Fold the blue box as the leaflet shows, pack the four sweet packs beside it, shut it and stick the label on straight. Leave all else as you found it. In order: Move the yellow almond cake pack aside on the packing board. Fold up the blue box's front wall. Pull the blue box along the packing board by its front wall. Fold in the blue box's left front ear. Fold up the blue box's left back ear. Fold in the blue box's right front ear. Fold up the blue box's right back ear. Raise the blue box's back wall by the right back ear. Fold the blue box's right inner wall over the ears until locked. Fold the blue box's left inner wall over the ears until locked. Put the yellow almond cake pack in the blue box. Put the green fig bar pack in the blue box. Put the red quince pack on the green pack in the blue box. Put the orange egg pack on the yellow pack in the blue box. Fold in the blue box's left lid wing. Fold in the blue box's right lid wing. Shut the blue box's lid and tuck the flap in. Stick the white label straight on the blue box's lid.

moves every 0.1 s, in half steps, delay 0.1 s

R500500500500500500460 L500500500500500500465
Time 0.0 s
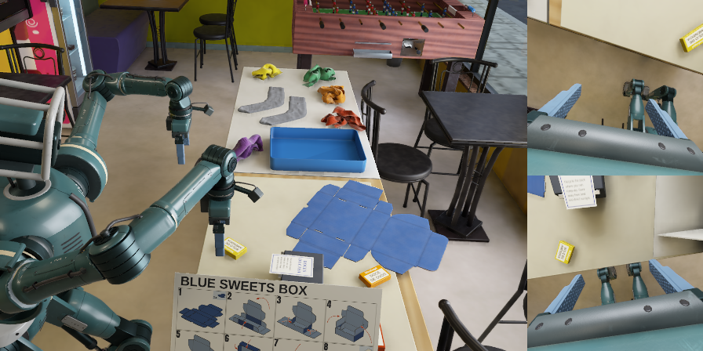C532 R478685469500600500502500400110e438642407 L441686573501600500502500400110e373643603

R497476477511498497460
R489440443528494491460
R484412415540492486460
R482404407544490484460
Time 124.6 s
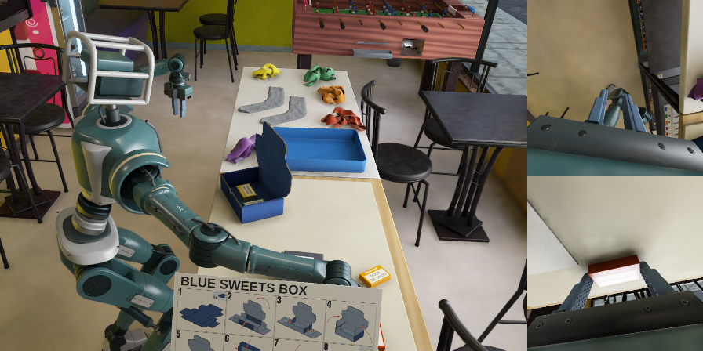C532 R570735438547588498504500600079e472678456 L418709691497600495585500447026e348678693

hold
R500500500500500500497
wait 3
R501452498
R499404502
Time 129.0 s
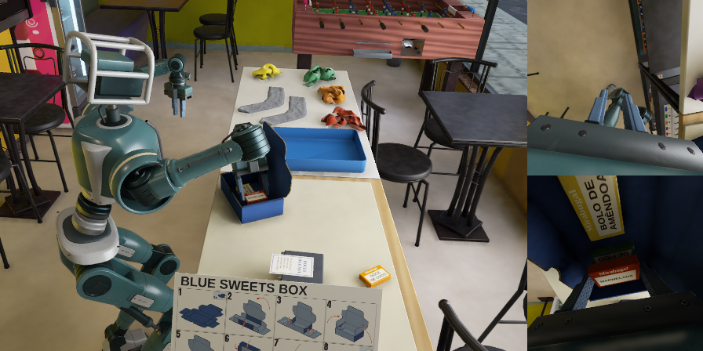C532 R498727570518588456592500538075e494649525 L418709691497600495585500447026e348678693

hold
hold
R500500500
hold
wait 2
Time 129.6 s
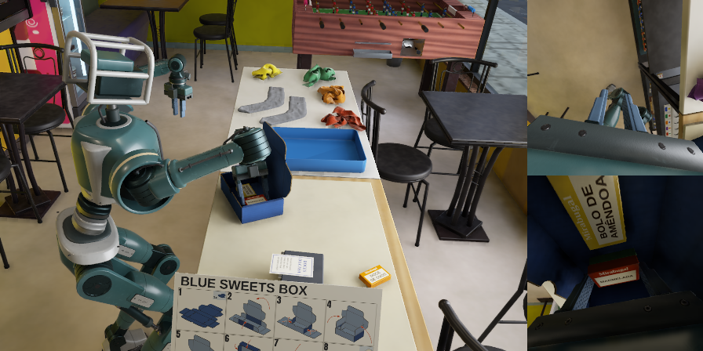C532 R498730570518588456592500538075e495651526 L418709691497600495585500447026e348678693

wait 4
R500500500500500500515
hold
hold
hold
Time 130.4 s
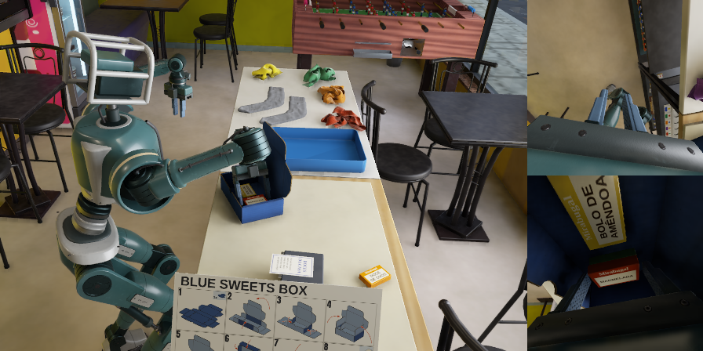C532 R498730570518588456592500538090e495651526 L418709691497600495585500447026e348678693

hold
R500472500
R500430500
R504408481505504499500
R510418450511512497497
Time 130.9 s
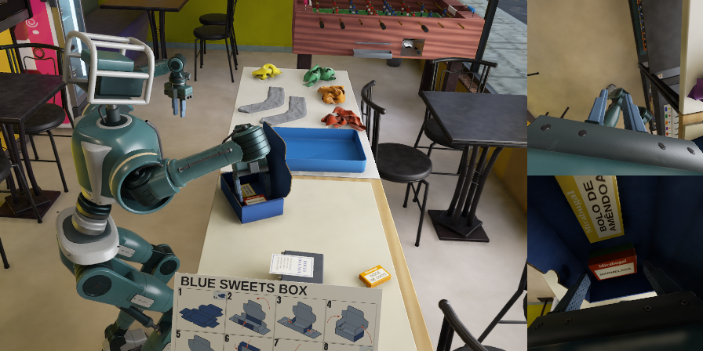C532 R498724570518588456592500538090e494648525 L418709691497600495585500447026e348678693

R519450421517522494500
R528480403522530494497
R541500396525534493500
R555506400527536493497
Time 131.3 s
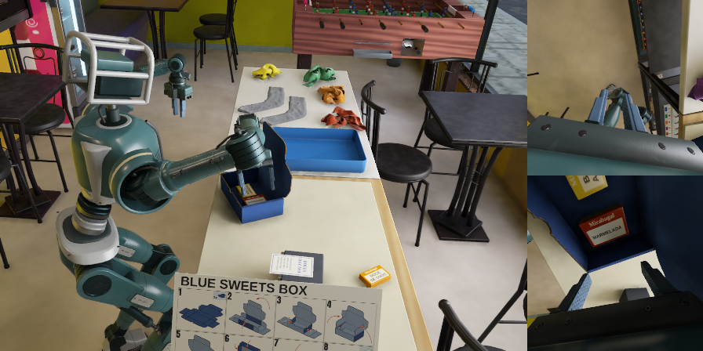C532 R501712556516592465597493525084e491644503 L418709691497600495585500447026e348678693

R569506411528536491500
R582504420528536491497e464544401
R590504427528538491500e465540420
R595502434528538491497
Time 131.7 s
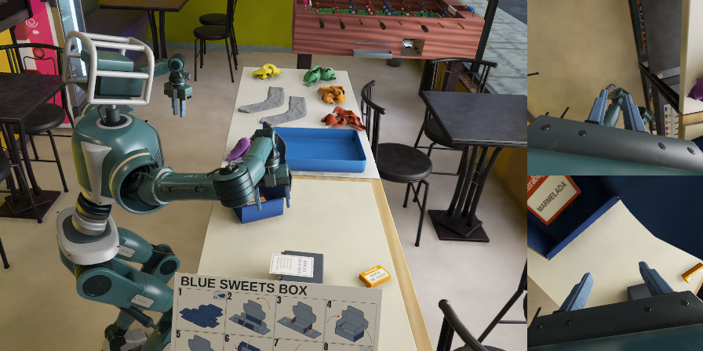C532 R515713537514597480599485497078e485653477 L418709691497600495585500447026e348678693

R598502436527538490500
R598504436527536490497
R598502436529536489500
R600502437529536489500
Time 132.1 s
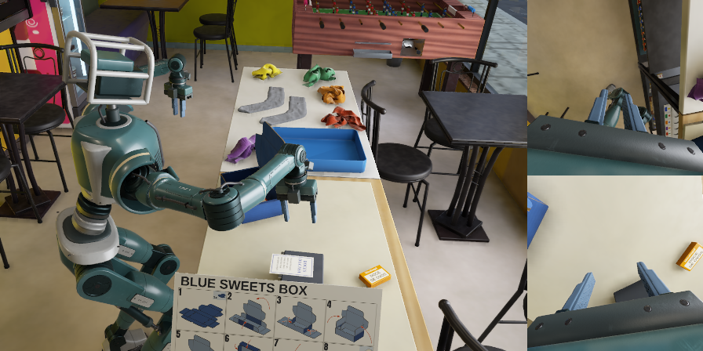C532 R534714523517598495593482467072e479661466 L418709691497600495585500447026e348678693

R600502437528536491500
R599502439528536491500e503504502
R599500439529538489500
R602498438529538489500
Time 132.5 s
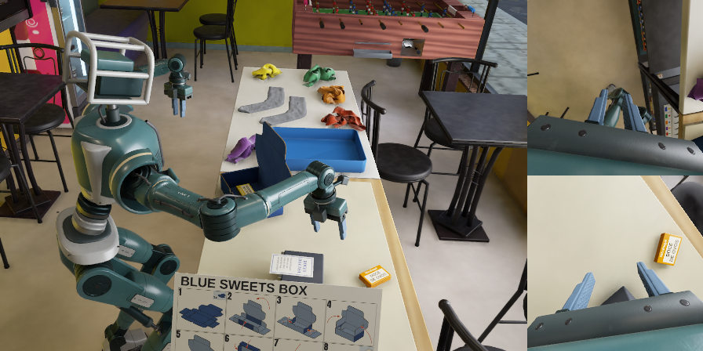C532 R557715507525596512577487438072e478665464 L418709691497600495585500447026e348678693

R602502438529536489500
R601506440529536489500
R582526453523530492500
R555556472515520495500
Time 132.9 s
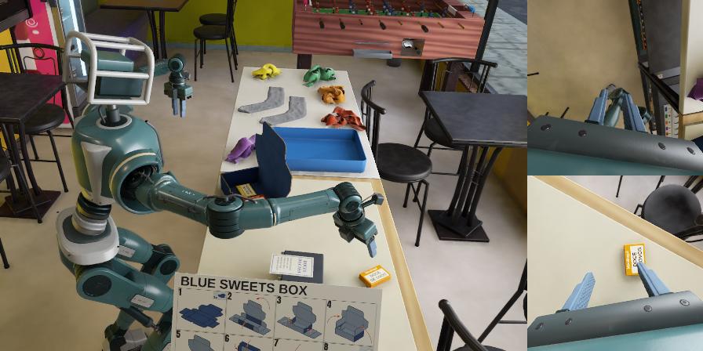C532 R577716493537590523557497418072e484667470 L418709691497600495585500447026e348678693

R529556489
R510532499504502498500
hold
hold
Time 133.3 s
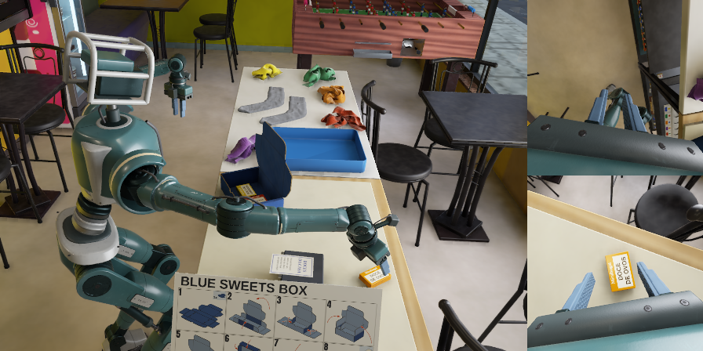C532 R582725491540588525552500415072e486671472 L418709691497600495585500447026e348678693

hold
hold
R494520490500502500500
R491540479
R492554482
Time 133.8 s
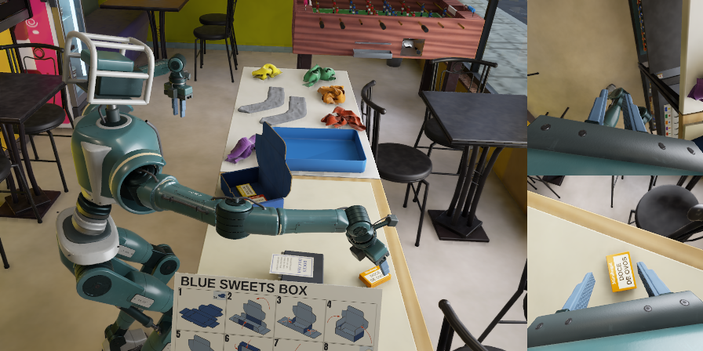C532 R581727490540588524552500414072e485672470 L418709691497600495585500447026e348678693

R497550494
R499532502500502500500
R500512500
hold
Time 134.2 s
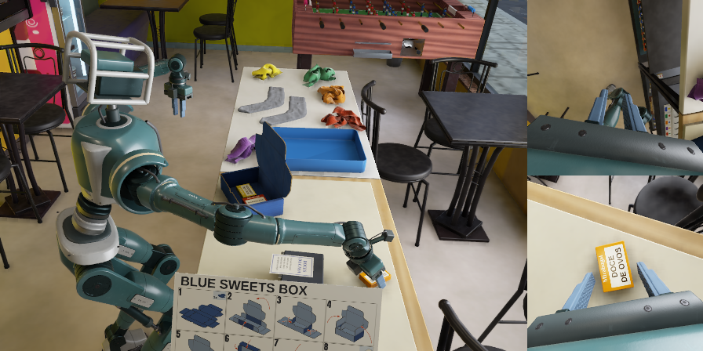C532 R581735488540588524551500414072e485674470 L418709691497600495585500447026e348678693

R500500500500500500497
R500500500
R500500500500500500497
hold
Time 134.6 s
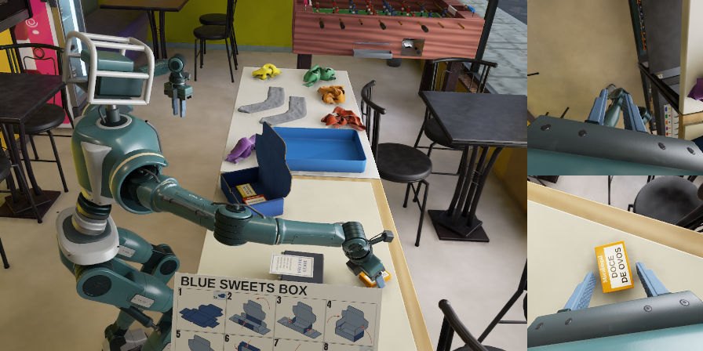C532 R581735488541588524551500414069e485674470 L418709691497600495585500447026e348678693

R500500500500500500497
hold
R500500500500500500497
hold
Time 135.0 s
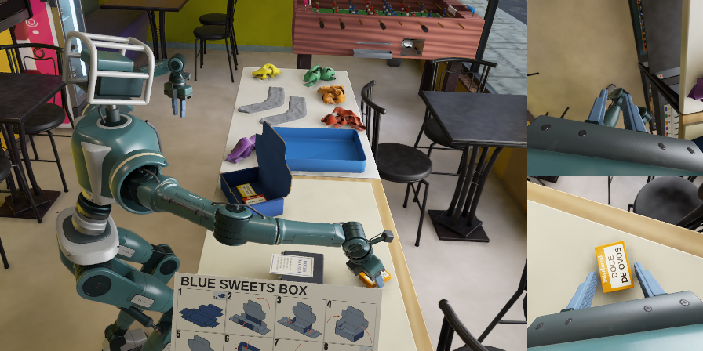C532 R581735488541588524551500414060e485674470 L418709691497600495585500447026e348678693

R500500500500500500497
hold
R500500500500500500497
hold
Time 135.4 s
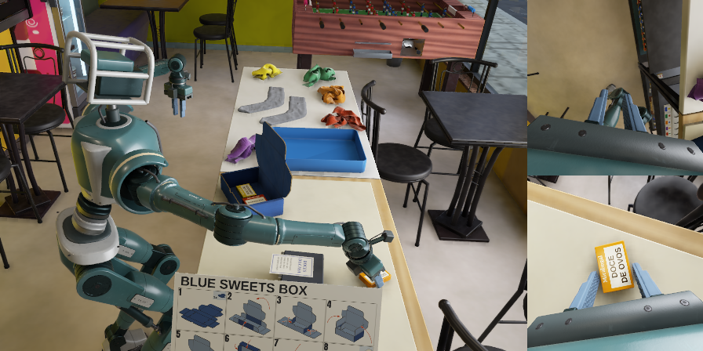C532 R581735488541588524551500414054e485674470 L418709691497600495585500447026e348678693

R500500500500500500497
hold
R500500500500500500497
hold
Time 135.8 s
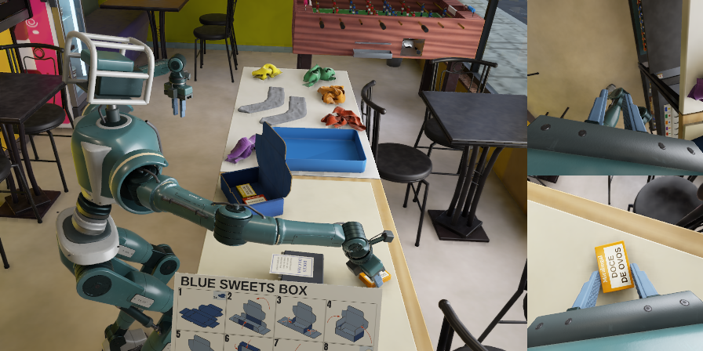C532 R581735488541588524551500414049e485674470 L418709691497600495585500447026e348678693

R500500500500500500497
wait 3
R500452500
R497406501
R486382504500496500500
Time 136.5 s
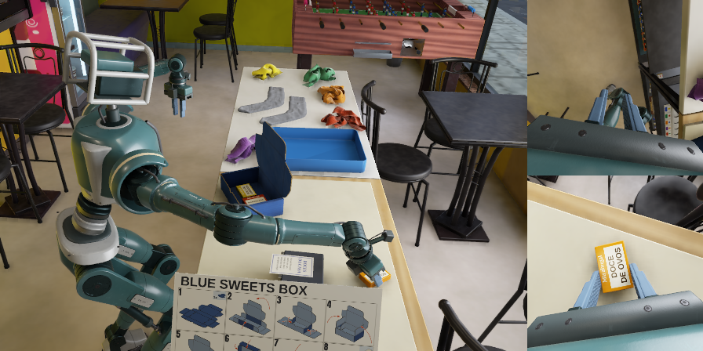C532 R581729488541588524551500414048e484671469 L418709691497600495585500447026e348678693

R472392505499492502500e476464482
R446408510500486500500
R420428519500480500500
R404448528500474500500
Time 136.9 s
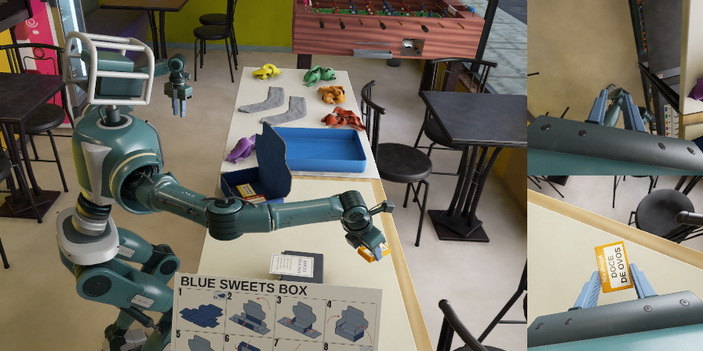C532 R573709490539588527557500418048e477667462 L418709691497600495585500447026e348678693

R400462542500470500500
R400476558500468500500
R403486569499466502500
R409494579499464502500
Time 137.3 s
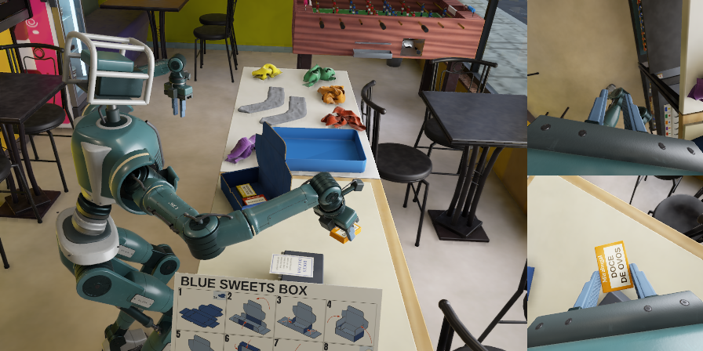C532 R555702498534588533571500429048e469672454 L418709691497600495585500447026e348678693

R415500585499464502500
R417504589501464503500
R418504591502462501500
R419504590502462501500
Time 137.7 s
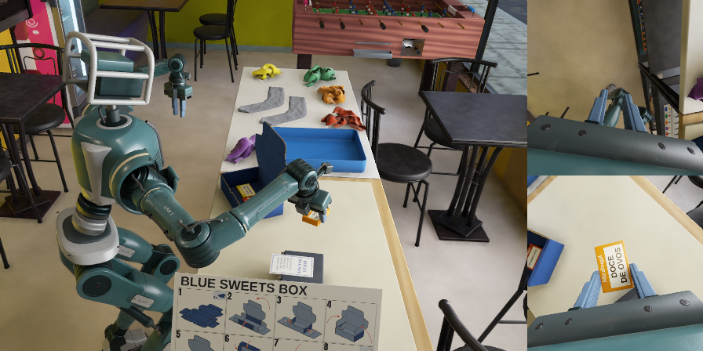C532 R538701515524589540586500449048e466675452 L418709691497600495585500447026e348678693

R419504590500464500500
R419504590499464502500e514478512
R419504590501464503500e517472514
R418504587502464501500
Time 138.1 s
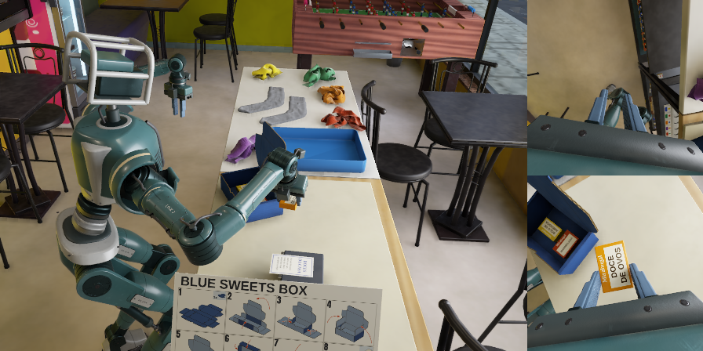C532 R521701533513589544596499473048e468673454 L418709691497600495585500447026e348678693

R420504588502464501500
R422506589500464500500
R423508590500464500500
R430512594502466501500e543454557
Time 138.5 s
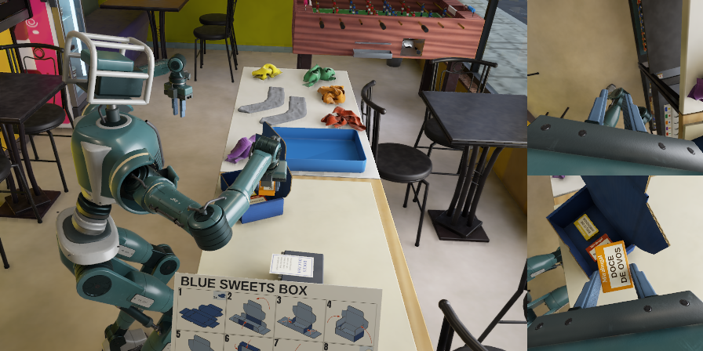C532 R503702554500589546600499501048e476664462 L418709691497600495585500447026e348678693

R440518597501466503500e549452572
R454528601500468500500e553458585
R468538601502470501500e553470597
R480544604502472501500e552482606
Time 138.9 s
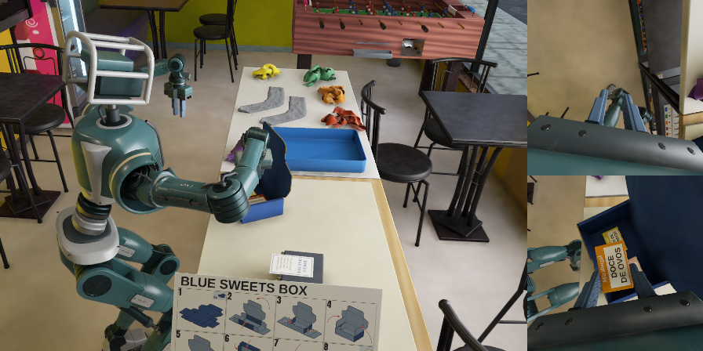C532 R492707574489589545597500525048e487655479 L418709691497600495585500447026e348678693

R488544597502476501500
R496528564502486501500
R500510525
R502500504501500498500
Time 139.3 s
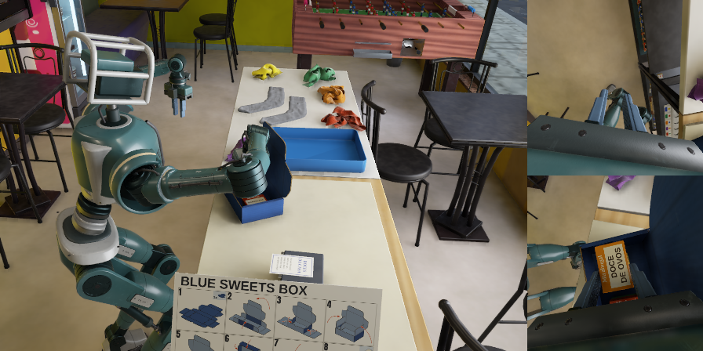C532 R489714590481589543592501538048e493655493 L418709691497600495585500447026e348678693

R503500499501500498500
R503506499
R504542500
R507580499
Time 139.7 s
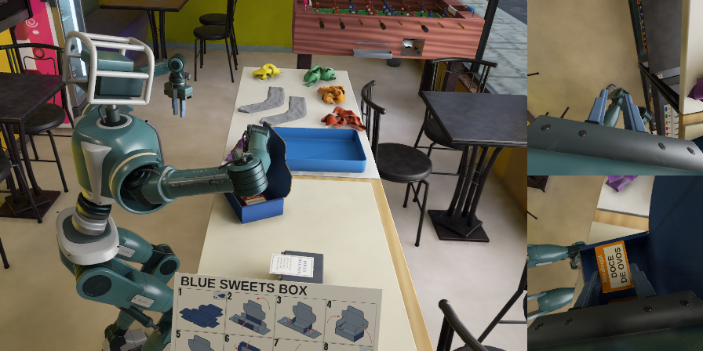C532 R490715590482588543592500538048e494656493 L418709691497600495585500447026e348678693

R504582500
R503560499500502500500
R500530500
R500510500
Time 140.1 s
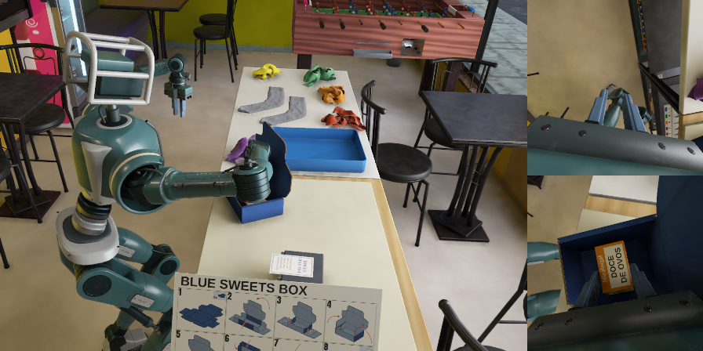C532 R490729590482588543592500538048e495661495 L418709691497600495585500447026e348678693

hold
hold
R500500500
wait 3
R500500500500500500515 L540498470484486500474
R500494500 L581494438468474500500
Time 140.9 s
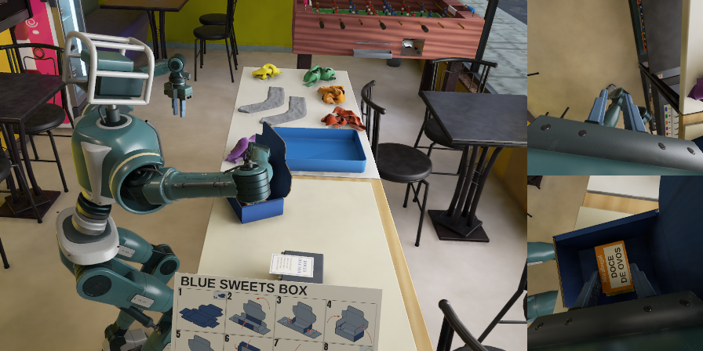C532 R490730590482588543593500538049e495661495 L418709691497600494586499448026e348678693

R502458501 L605494421461468501500
R502416497503496499500 L605492421461466501500
R500396479510484499500 L602492422461466501500
R500408456517466498500 L604490423461466501500
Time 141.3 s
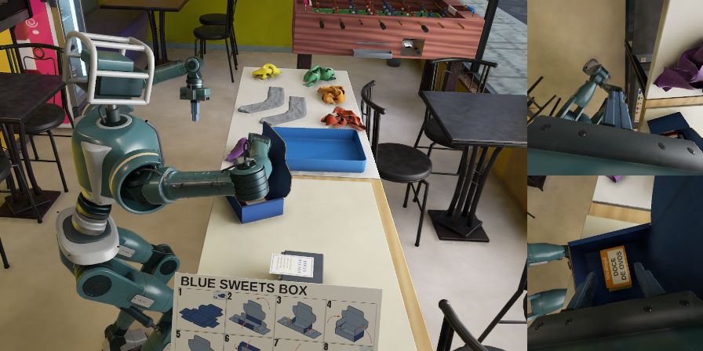C532 R490719590482588544592499540063e494658493 L439707675501594467595489471000e365680696

R499430428530446496500 L605490424461466501500e571508497
R498452407540430495467 L605490424462466499500
R498464395544422495500 L604488426462466499500
R499466393544420495500e461538432 L606488427462466499500
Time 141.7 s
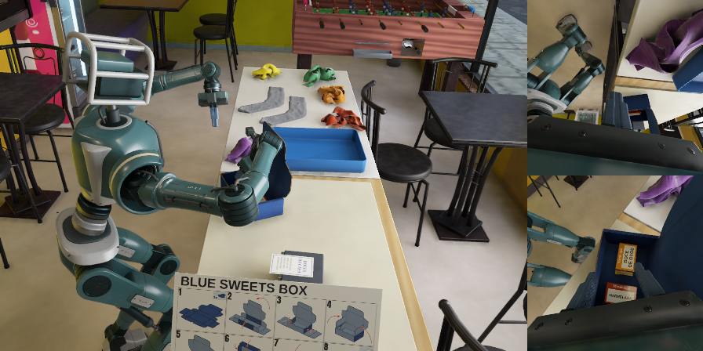C532 R490704571461576552564481575055e486667472 L463705657513580441599485502000e384683694

R501466402544422491500 L607490430462466499500
R506468413547424483500 L607488430460466498500
R511472428549428475500 L607488430459466500500
R516472444552432470500 L606486431461464501500
